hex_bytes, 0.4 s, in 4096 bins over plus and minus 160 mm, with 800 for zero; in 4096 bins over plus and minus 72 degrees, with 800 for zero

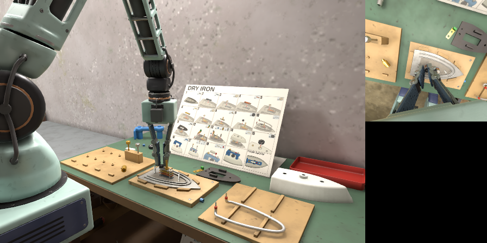R -71 293 742, -1 100 0, 99 0 -14, 11. Base. Camera 1204, 0 23 97, 100 2 0

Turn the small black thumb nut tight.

7FC8018007F6808868F24800800800
